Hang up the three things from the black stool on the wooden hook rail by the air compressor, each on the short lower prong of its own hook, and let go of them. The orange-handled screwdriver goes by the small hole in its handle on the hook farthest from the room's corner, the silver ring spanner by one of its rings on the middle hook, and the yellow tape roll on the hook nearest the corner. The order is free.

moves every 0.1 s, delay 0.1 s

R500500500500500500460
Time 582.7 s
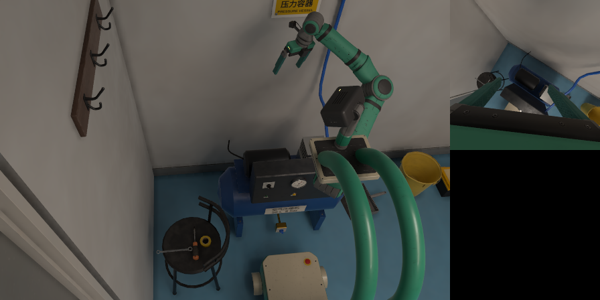C555 R583807587477597510586515549128e670786534

R499505500500500500460
R498512499500500500469
R492519496502497502500
R484524491503493503500
R475526487504489505500
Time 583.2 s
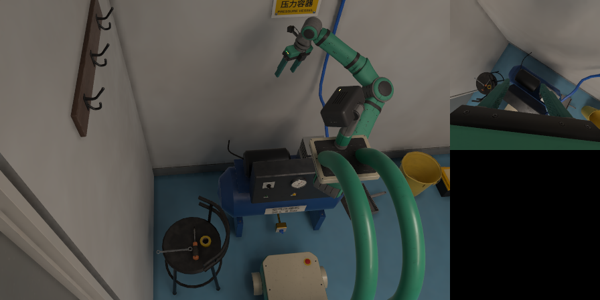C555 R581814585475596511584516552083e672789535

R467527484505486506500
R462528482505486507500
R458530481505487508500
R457531483505490509500
R457531484505494508500e491532511
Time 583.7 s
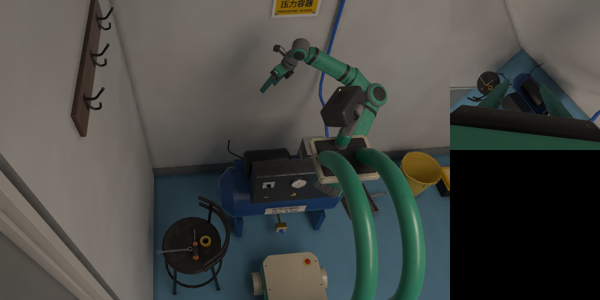C555 R560830576461591513566518573083e672804540

R458531486504498508500
R458532488503501507500
R458532490503504507500
R458533490502506506500
R460533490502508505500
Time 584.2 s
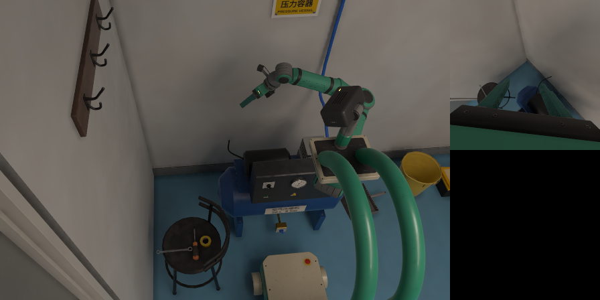C555 R537848570450584520564521574083e665818546

R460533489502509505500e472519511
R461532488501510505500
R461533486501510504500
R462533485501509502500
R462533483501509502500
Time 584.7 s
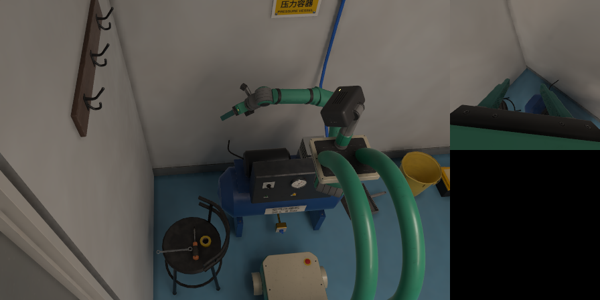C555 R514866563448580530574525562083e648827552

R463532481501509501500
R464531478501508500500
R464530477501507500500
R465530475501507500500
R466530473500507499500
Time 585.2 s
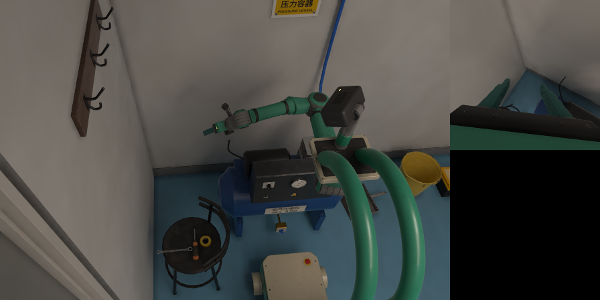C555 R494884552453579539583525550083e621836556

R467530472500506498500
R468530471500506498500
R469529469500506498500
R470529468500505497500
R471529467500505497500
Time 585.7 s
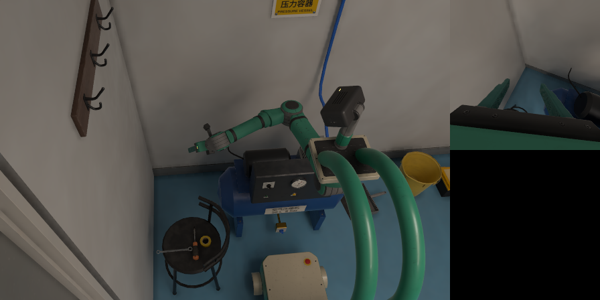C555 R475901536461581544589521540083e591845552

R473530465500506497500
R475530464499507497500
R477530463499507497500
R480530462499507497500e457513469
R483531460499508497500
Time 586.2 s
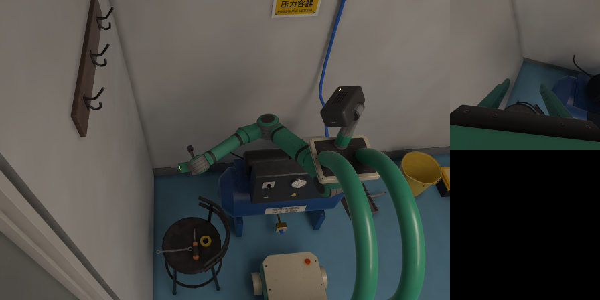C555 R461918517472584547595516528083e564854538

R487531459499509496500e461513464
R494532457498511496500e463505465
R500531457498513497500e469507465
R506530458498514498500
R513531457497515497500e480515468
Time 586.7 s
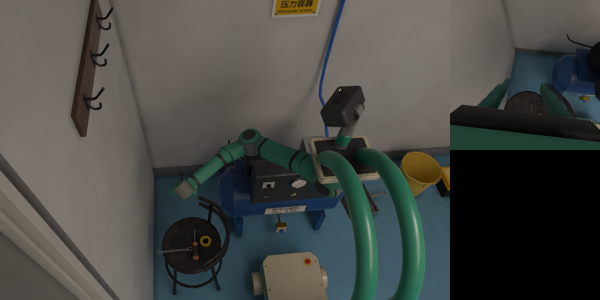C555 R456935493488587548599510506083e542860519

R520531459497517497500e483511472
R525530461497517498500e490518474
R529530463497517498500
R532530464497518498500
R533532467497518498500
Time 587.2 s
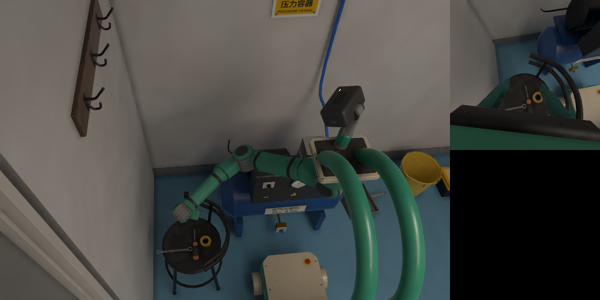C555 R469953471508589544596505473083e535870504

R533534471497517498500
R529538476498514498500
R523543482498511498500
R515543489499508499500
R508538496500504500500
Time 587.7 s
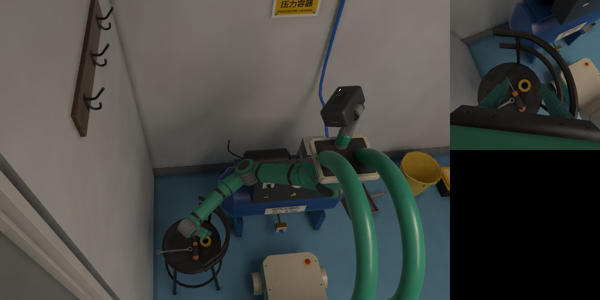C555 R484974458522591536585500448083e539886494

R504530499
R502521500499500500500
R500512500
hold
R500500500
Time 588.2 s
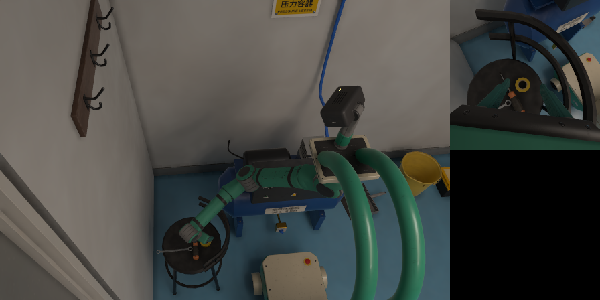C555 R485986457523590536584500446083e541892489

hold
R500500500
R500505501
R500512502
R501521502500501500500
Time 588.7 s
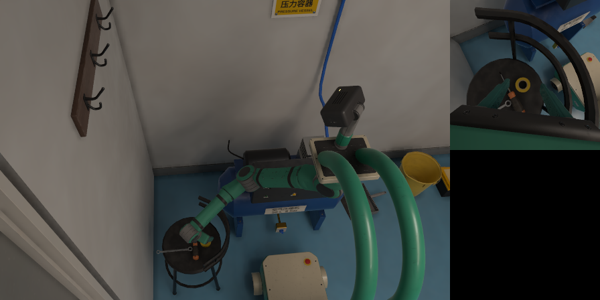C555 R485988457523591535584500446083e541892489

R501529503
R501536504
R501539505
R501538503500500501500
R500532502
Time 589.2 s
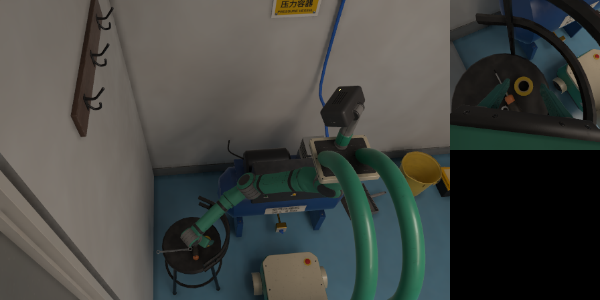C555 R486999459524590535583499445083e542897481

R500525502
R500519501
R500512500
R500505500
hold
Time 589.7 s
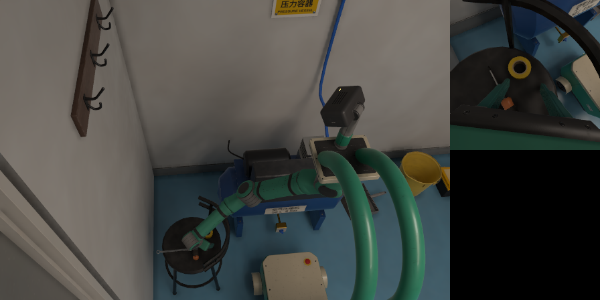C555 R486999460524590535583500445083e541900472

hold
R500493501
R500487503501499500500
R501483508502496499500
R502482511504494498500
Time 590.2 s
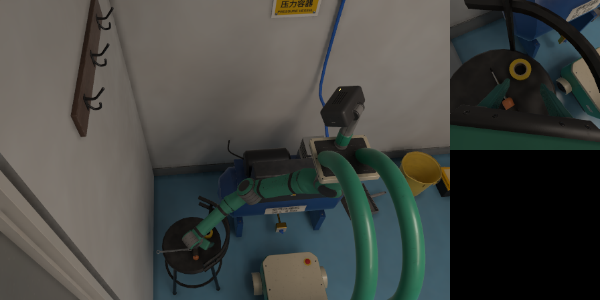C555 R486999461523590537584501446083e542900475

R503488515505492497500
R503496517506491497500
R503500518506491497500
R503503517506491497500
R502509514505493498500
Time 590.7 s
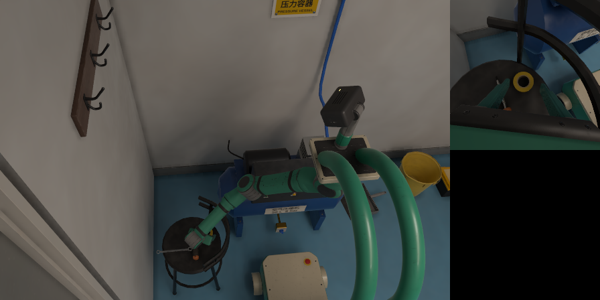C555 R488999469520585549592501461083e542898480

R501515510503495498500
R501515506502496499500
R501512503
R500507501501499500500
hold
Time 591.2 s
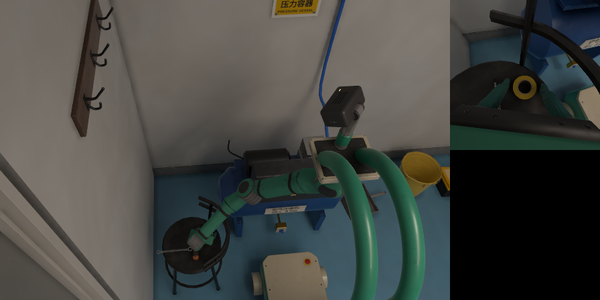C555 R489999474518582554595500468083e542900475

hold
hold
R500500501500500500460
R500500501500500500460
R500500500500500500460
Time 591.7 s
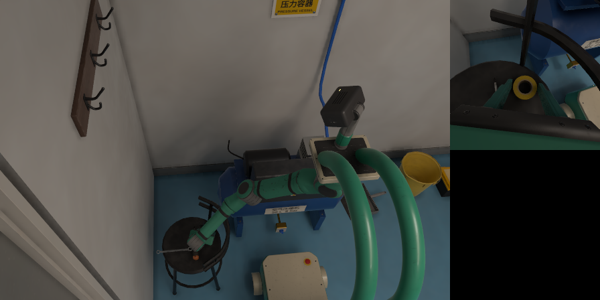C555 R489999474518582555595500468061e542900474

R500499500500500500490
R500499500499500500490
R500500500500500500490
hold
R500500500500500500500
